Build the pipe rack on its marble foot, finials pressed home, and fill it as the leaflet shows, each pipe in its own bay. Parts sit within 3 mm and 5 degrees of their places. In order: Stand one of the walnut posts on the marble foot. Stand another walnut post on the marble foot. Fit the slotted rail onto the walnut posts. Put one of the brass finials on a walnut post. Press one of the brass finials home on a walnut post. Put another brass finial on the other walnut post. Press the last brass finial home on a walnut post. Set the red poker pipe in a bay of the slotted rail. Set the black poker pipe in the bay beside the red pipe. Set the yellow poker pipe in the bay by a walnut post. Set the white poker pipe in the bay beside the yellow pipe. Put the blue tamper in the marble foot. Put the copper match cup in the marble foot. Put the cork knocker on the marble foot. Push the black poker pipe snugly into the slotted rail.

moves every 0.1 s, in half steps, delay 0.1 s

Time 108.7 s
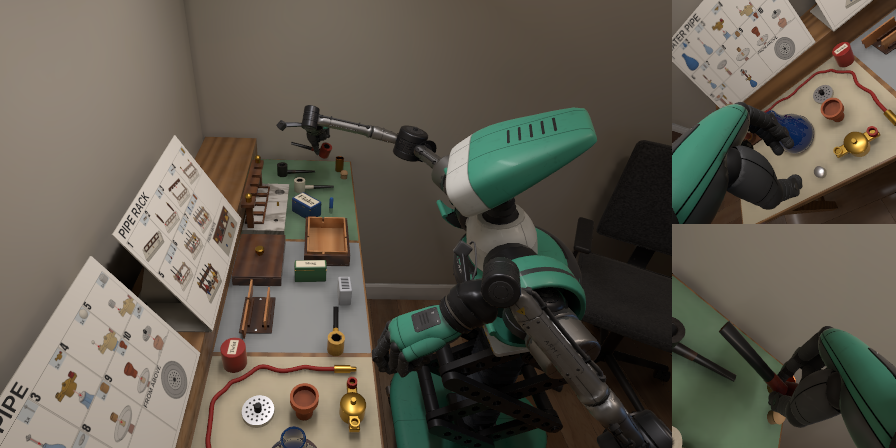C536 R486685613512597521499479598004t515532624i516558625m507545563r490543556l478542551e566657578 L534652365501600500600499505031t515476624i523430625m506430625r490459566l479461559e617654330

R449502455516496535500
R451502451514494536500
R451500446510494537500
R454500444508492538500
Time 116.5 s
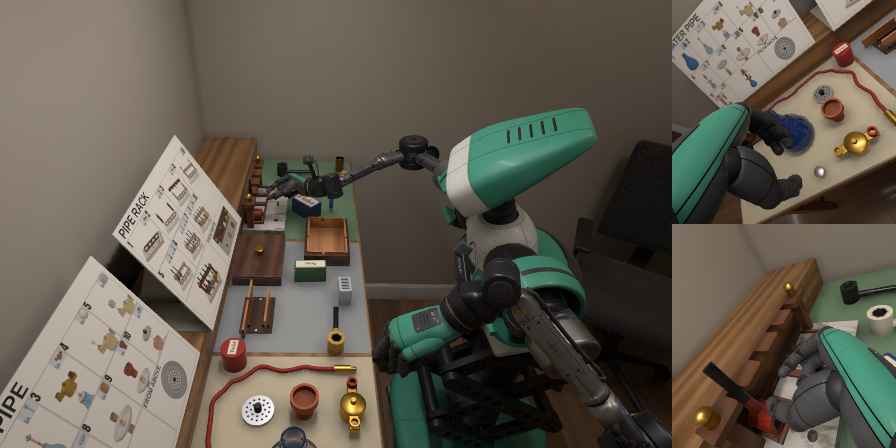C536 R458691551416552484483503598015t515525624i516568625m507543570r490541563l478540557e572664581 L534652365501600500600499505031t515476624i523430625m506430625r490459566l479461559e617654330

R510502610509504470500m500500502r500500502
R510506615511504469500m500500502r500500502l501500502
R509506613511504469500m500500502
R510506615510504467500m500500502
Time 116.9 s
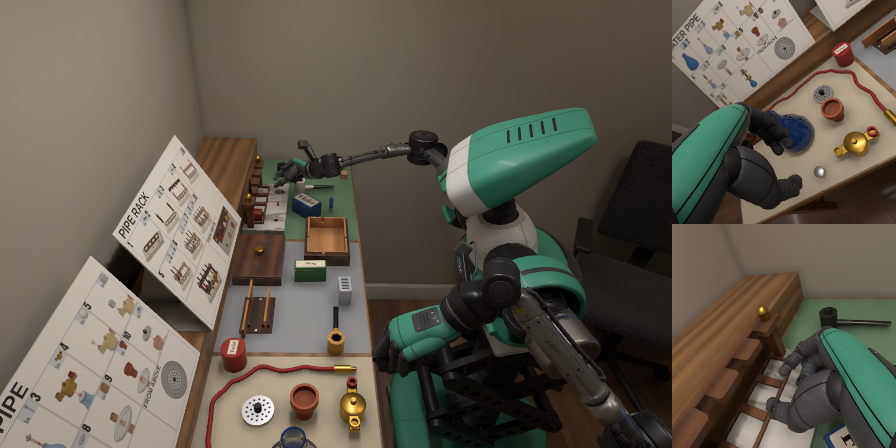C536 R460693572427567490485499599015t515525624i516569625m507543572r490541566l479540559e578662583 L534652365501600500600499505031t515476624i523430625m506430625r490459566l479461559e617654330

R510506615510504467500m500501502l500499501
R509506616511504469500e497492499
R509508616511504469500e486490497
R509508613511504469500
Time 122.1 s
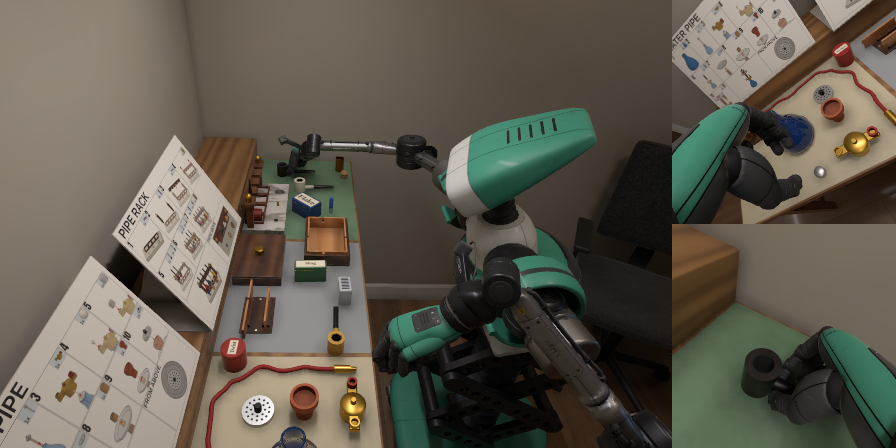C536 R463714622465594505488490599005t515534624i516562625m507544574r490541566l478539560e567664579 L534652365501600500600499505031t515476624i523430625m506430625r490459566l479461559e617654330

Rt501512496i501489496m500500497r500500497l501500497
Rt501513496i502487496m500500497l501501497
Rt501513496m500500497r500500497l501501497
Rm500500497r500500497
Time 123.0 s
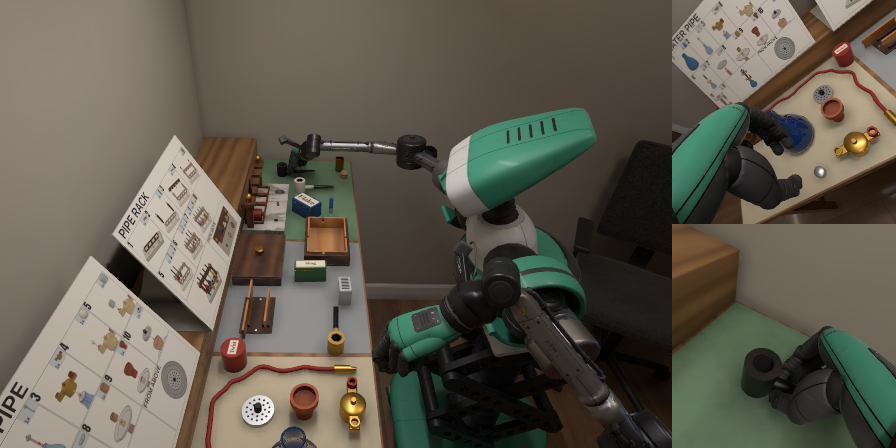C536 R463714622465594505488490599003t516535624i516561625m507544567r490541559l479540553e567664579 L534652365501600500600499505031t515476624i523430625m506430625r490459566l479461559e617654330

R499486498m500500497r499501498l500501498
R497466499
R497442499501498502500
R499418498m500501498r500501499
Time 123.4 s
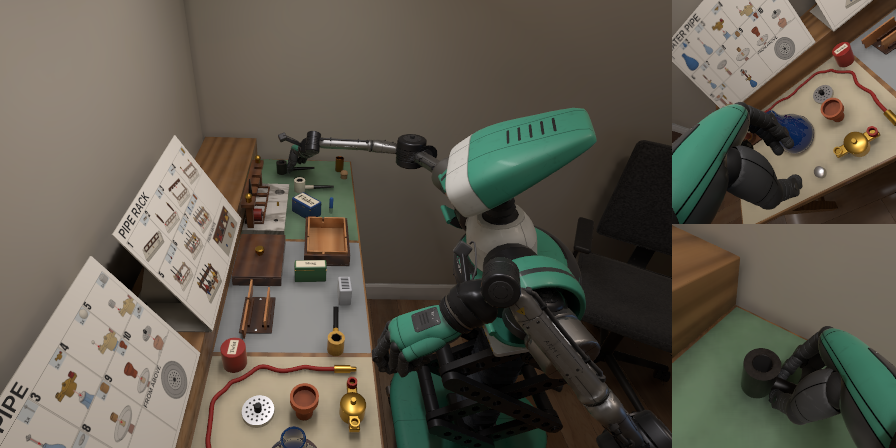C536 R462708622465593505488490599003t516535624i516561625m507544564r490542557l478541552e567663579 L534652365501600500600499505031t515476624i523430625m506430625r490459566l479461559e617654330

R501400497
R501390497
R499384498
R498388501502498499500
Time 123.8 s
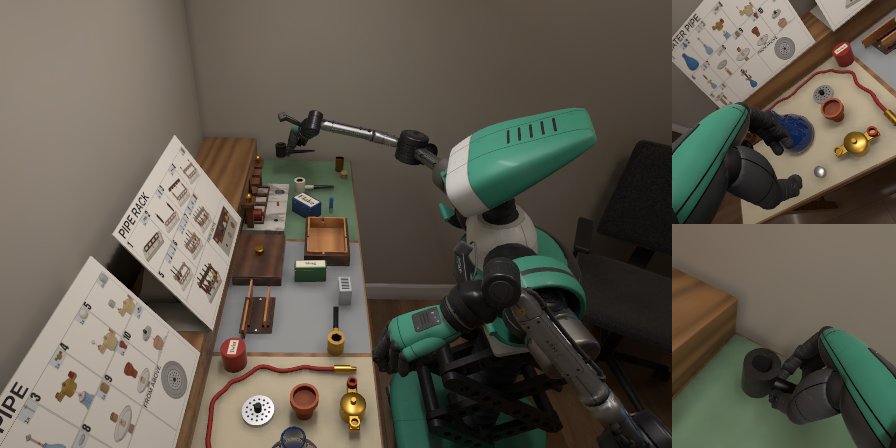C536 R462687622464593506488489599003t515535624i516561625m507545562r490542556l478541551e566659579 L534652365501600500600499505031t515476624i523430625m506430625r490459566l479461559e617654330

R497398502506496501500
R489416505512492504500e488476493
R483436511520486506500
R475452514529482508500
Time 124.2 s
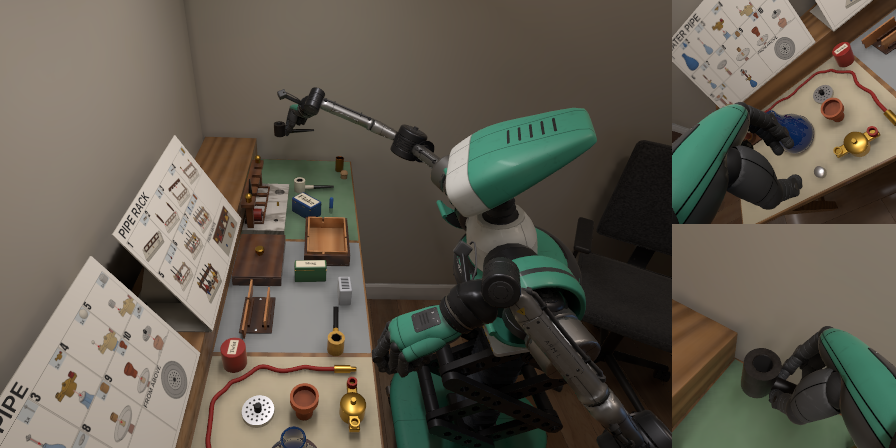C536 R460669623462592511482481597003t516535624i516561625m507545562r490542556l478541551e564655577 L534652365501600500600499505031t515476624i523430625m506430625r490459566l479461559e617654330

R474464515533480510500
R473466510533480510500
R476464506533478510500
R475464502533478507500
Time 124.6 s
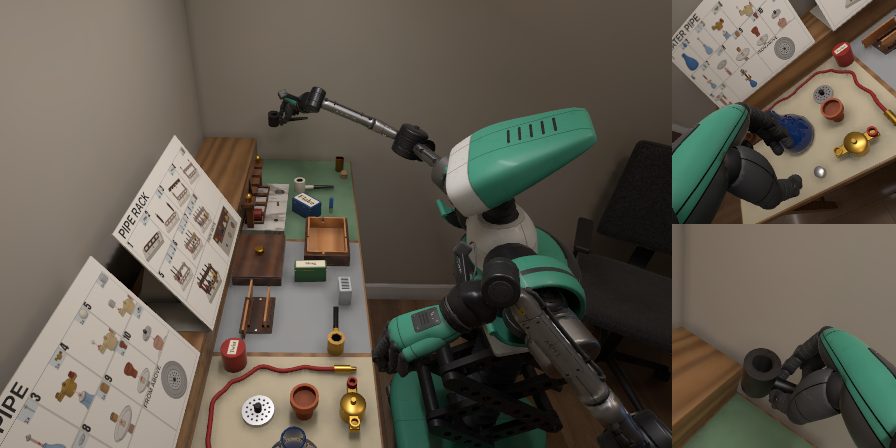C536 R454662626454586524471460587003t515535624i516561625m507545562r490542556l478541551e565655578 L534652365501600500600499505031t515476624i523430625m506430625r490459566l479461559e617654330

R476464499533478507500
R475464495533478507500
R478466493533478507500
R480468487534476504500
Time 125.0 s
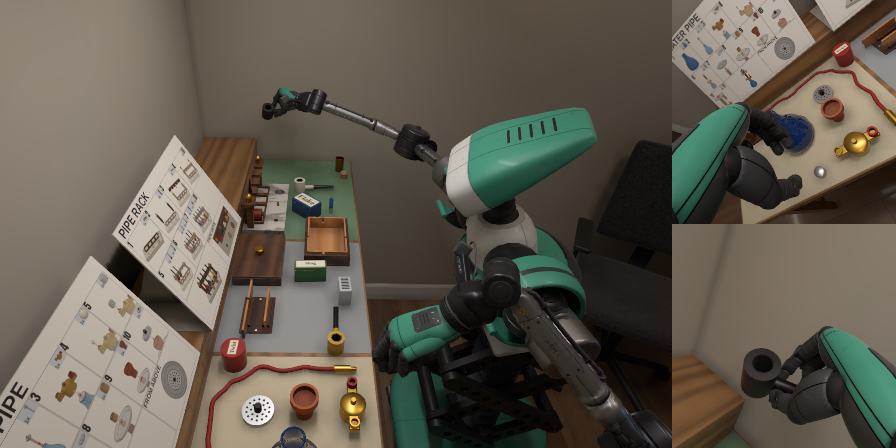C536 R449654625446577535461440570003t515535624i516561625m507545562r490542556l478541551e567656579 L534652365501600500600499505031t515476624i523430625m506430625r490459566l479461559e617654330

R480468484534476504500
R481468481534478504500
R482470476534478504500
R483474473533476503500
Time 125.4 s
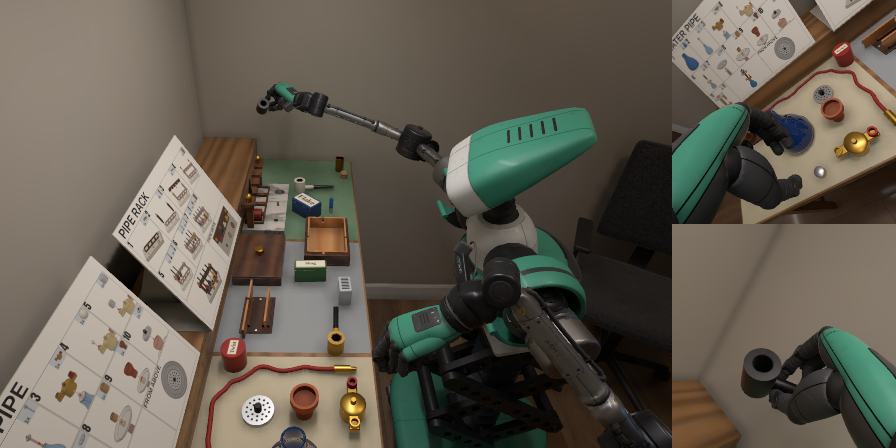C536 R445648621438566543453425547003t515535624i516561625m507545562r490542556l478541551e569656580 L534652365501600500600499505031t515476624i523430625m506430625r490459566l479461559e617654330

R484476472533476503500
R486478471533476503500
R488480467533478503500
R488482463532476501500
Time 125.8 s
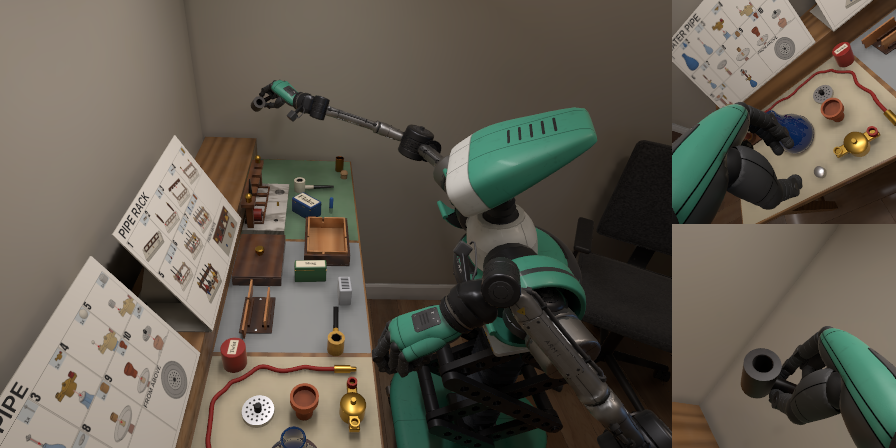C536 R441643614429554546448416518003t515535624i516561625m507545562r490542556l478541551e571657581 L534652365501600500600499505031t515476624i523430625m506430625r490459566l479461559e617654330

R488484460533476500500
R491486461533476500500
R493490457533476500500
R495494456532476498500
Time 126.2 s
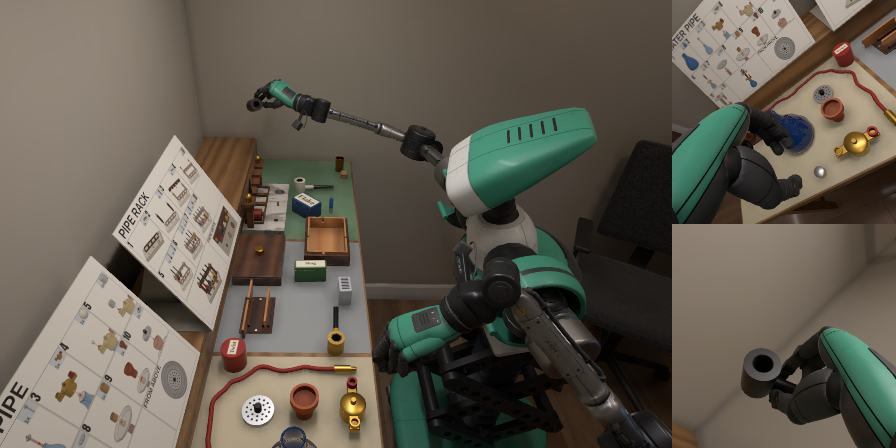C536 R440640607423545545447416493003t515535624i516561625m507545562r490542556l478541551e573657581 L534652365501600500600499505031t515476624i523430625m506430625r490459566l479461559e617654330

R495498453532476498500
R497500452531476499500
R499502451531476499500
R502506451532476498500
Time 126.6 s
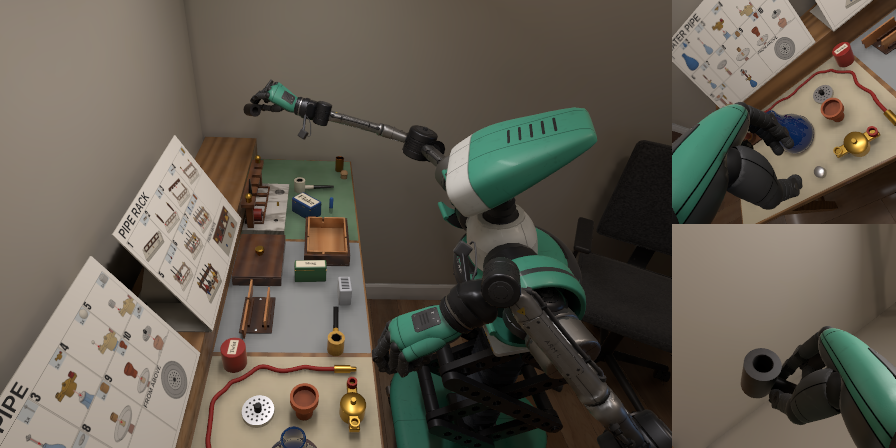C536 R439640597416536540450420466003t515535624i516561625m507545562r490542556l478541551e574658582 L534652365501600500600499505031t515476624i523430625m506430625r490459566l479461559e617654330

R503510450532474498500
R505514449531474496500
R506514451531474496500
R510516450531474496500
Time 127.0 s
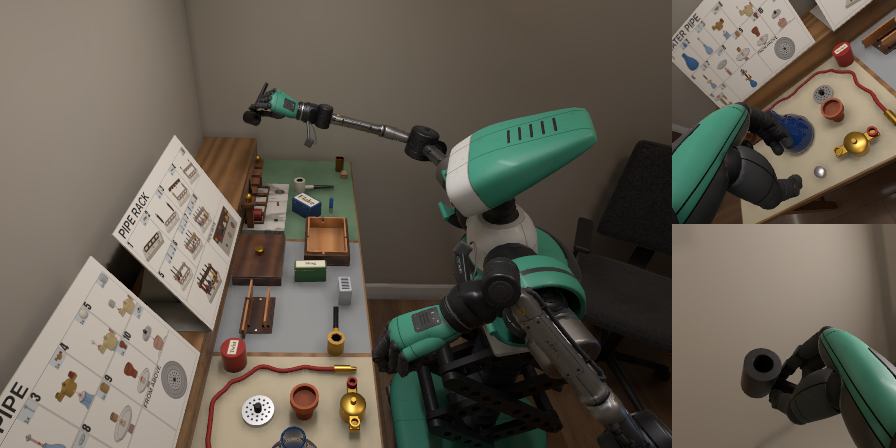C536 R440643587410529532457432441003t515535624i516561625m507545562r490542556l478541551e576658582 L534652365501600500600499505031t515476624i523430625m506430625r490459566l479461559e617654330

R512522449531474496500t502513496r500501499
R515526450531474496500
R516530451530474495500
R517530453530474495500
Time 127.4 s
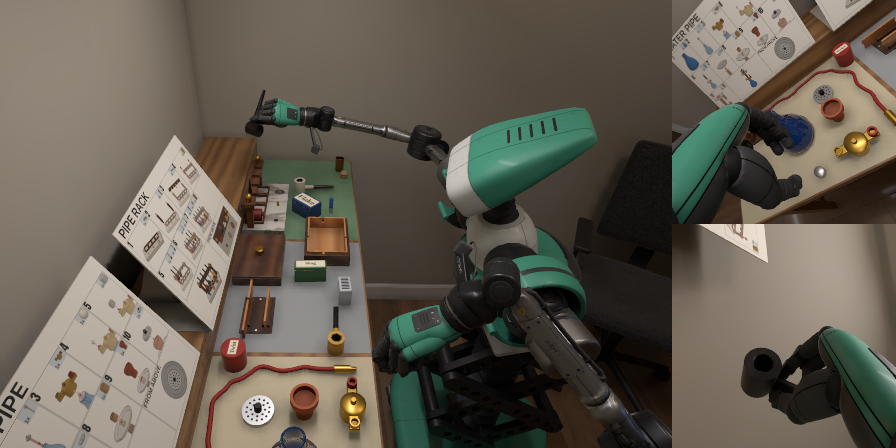C536 R442648576406526522468448421003t516535624i516561625m507545562r490543556l478541551e578658583 L534652365501600500600499505031t515476624i523430625m506430625r490459566l479461559e617654330

R520532454530474495500
R523536454530474495500
R527538456529472493500
R528540458529472493500
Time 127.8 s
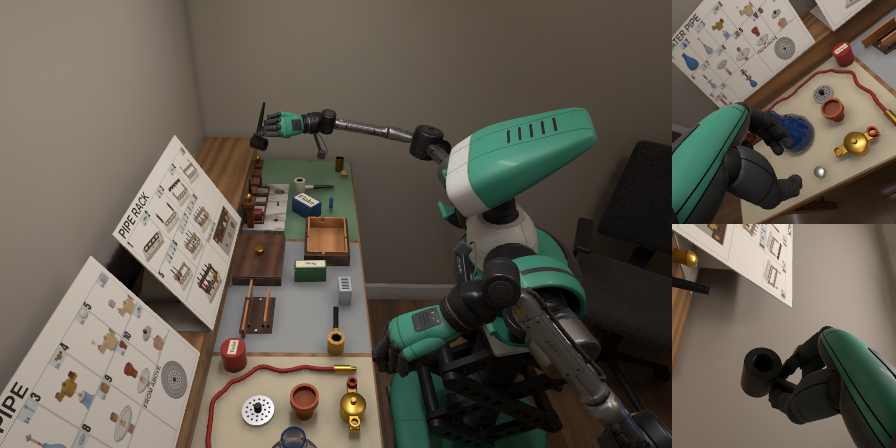C536 R447655567404525510482466408003t516535624i516561625m507545562r490543556l478541551e580658584 L534652365501600500600499505031t515476624i523430625m506430625r490459566l479461559e617654330

R531542460529472493500
R533544462529472493500
R536546464528472491500
R534550468526472493500
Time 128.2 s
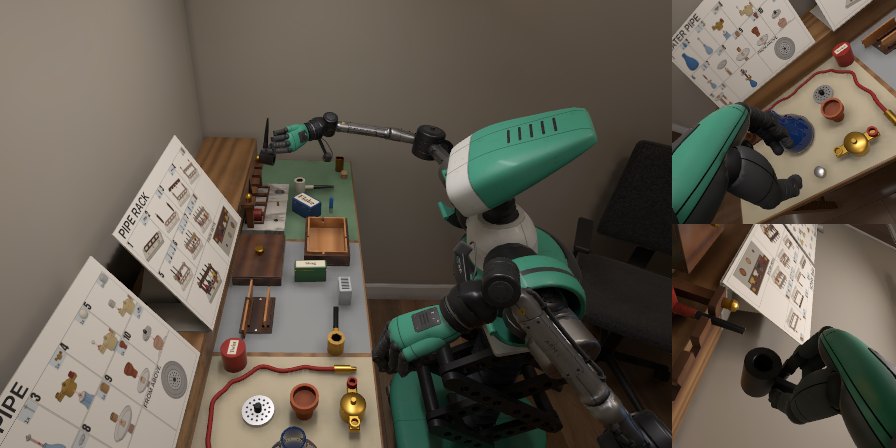C536 R454664559404529497499486401003t516535624i516561625m507545562r490543556l478541551e582658584 L534652365501600500600499505031t515476624i523430625m506430625r490459566l479461559e617654330

R532554472523474492500
R517566479519480492500
R500582486513486494500
R482596490
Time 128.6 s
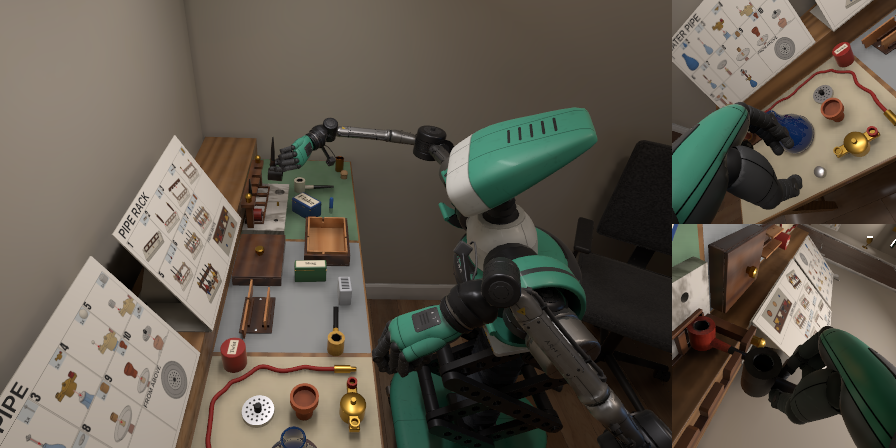C536 R458677554407534487513499401003t516535624i516561625m507545562r490543556l478541551e581659584 L534652365501600500600499505031t515476624i523430625m506430625r490459566l479461559e617654330

R473602496
R473588499502500499500
R481564500
R488534500501500502500
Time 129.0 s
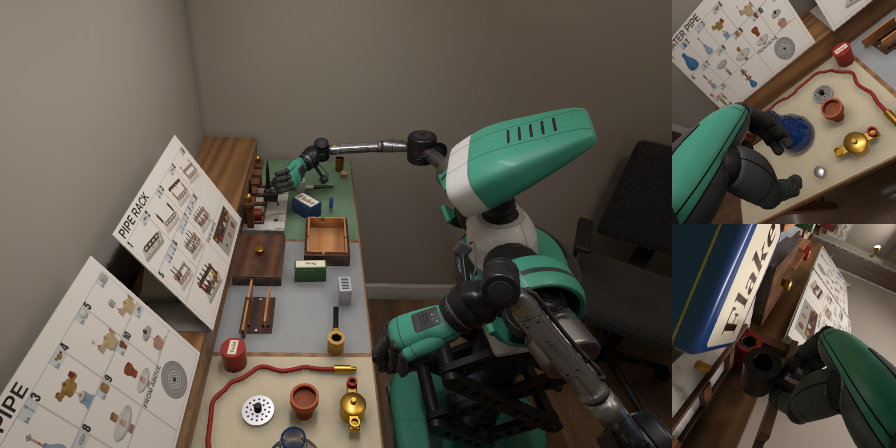C536 R453695553407535486515500401003t516535624i516561625m507545562r490543556l478541551e575663582 L534652365501600500600499505031t515476624i523430625m506430625r490459566l479461559e617654330

hold
hold
R502498499
hold
R500500500
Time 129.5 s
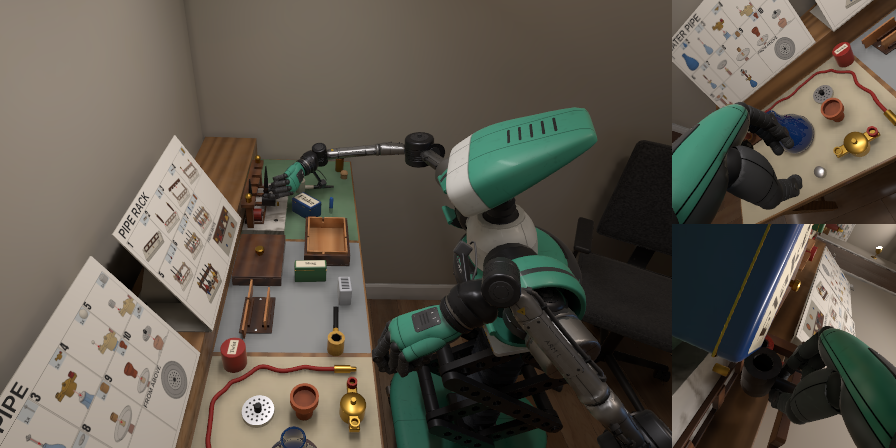C536 R453697553407534486515500401003t516535624i516561625m507545562r490543556l478541551e575663582 L534652365501600500600499505031t515476624i523430625m506430625r490459566l479461559e617654330

R497502499499500498500
R493502500
R487504499499500496500
R480506499499500496500
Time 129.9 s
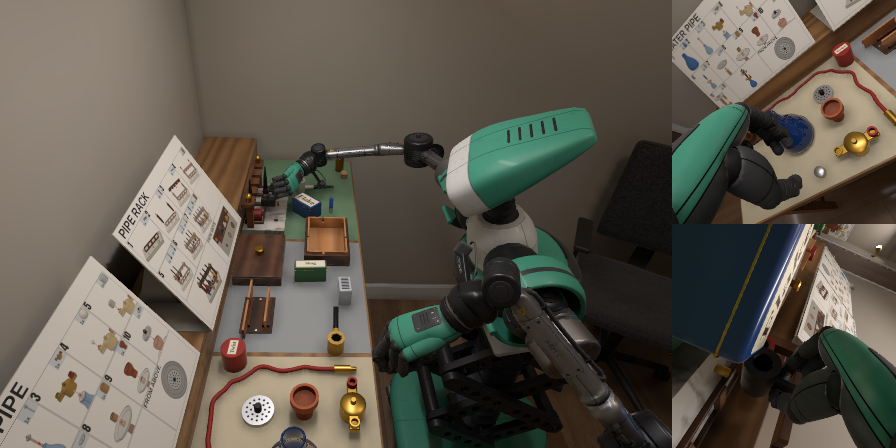C536 R451697553408535486515499401003t516535624i516561625m507545562r490543556l478541551e573664581 L534652365501600500600499505031t515476624i523430625m506430625r490459566l479461559e617654330

R475504498498498497500
R471502500
R470500498
R472500497
